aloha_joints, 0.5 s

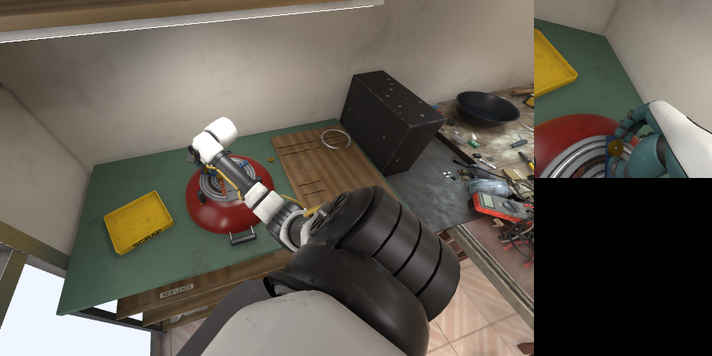R joints 20 19 93 20 -76 -1, 543 -338 137, 0 0 -100, 100 4 0, 27, tips 16 26 124, 24 68 125, 6 68 125, -10 41 61, -22 40 55. Torso joints 455. Base. Head -51 51. Camera 39 -64 732, 40 -49 -78, -78 -63 0
[0.356, 0.325, 1.615, 0.348, -1.325, -0.024, 0.28, 0.016, 0.026, 0.124, 0.024, 0.068, 0.125, 0.006, 0.068, 0.125, -0.010, 0.041, 0.061, -0.022, 0.040, 0.055, 0.455, 0.000, 0.000, 0.000, -0.890, 0.888]

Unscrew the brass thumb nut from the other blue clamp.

[0.474, 0.044, 1.374, -0.503, -1.494, 0.975, 0.29, 0.015, 0.025, 0.124, 0.024, 0.067, 0.125, 0.006, 0.069, 0.125, -0.010, 0.040, 0.066, -0.021, 0.039, 0.059, 0.455, 0.000, 0.000, 0.000, -0.890, 0.888]
